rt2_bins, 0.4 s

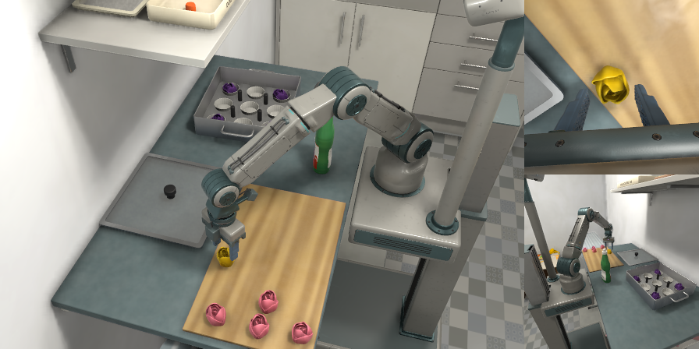R 468 430 1042, 1 0 -100, -86 51 -1, 55. Base. Camera 157 1192 2118, 19 -68 -70, -96 -26 0

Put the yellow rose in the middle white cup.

0 129 128 116 129 128 128 141 128 128 128
